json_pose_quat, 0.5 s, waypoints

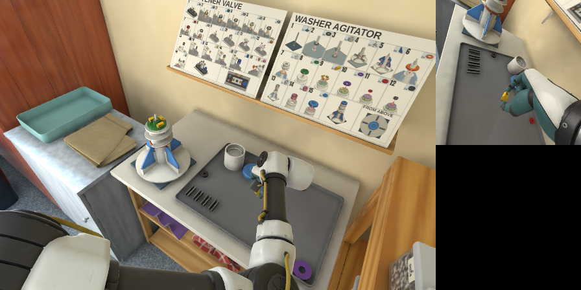R 436 -514 164, 0 0 -100, 88 47 0, 13, tips 15 27 124, 16 66 125, 7 44 67, -10 41 60, -22 41 54. Base. Camera -60 -397 820, 73 3 -68, 8 -100 3
{"arm": {"position": [0.436, -0.514, 0.164], "rotation": [0.002, -0.517, -0.856, -0.001], "gripper": 0.013, "thumb": [0.015, 0.027, 0.124], "index": [0.016, 0.066, 0.125], "middle": [0.007, 0.044, 0.067], "ring": [-0.010, 0.041, 0.060], "little": [-0.022, 0.041, 0.054]}, "base": [0.000, 0.000, 0.000]}

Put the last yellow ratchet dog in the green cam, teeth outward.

{"arm": {"position": [0.498, -0.353, 0.251], "rotation": [0.001, -0.439, -0.899, -0.004], "gripper": 0.000, "thumb": [0.015, 0.032, 0.124], "index": [0.016, 0.062, 0.124], "ring": [-0.010, 0.041, 0.059], "little": [-0.021, 0.041, 0.054]}, "base": [0.000, 0.000, -0.001]}
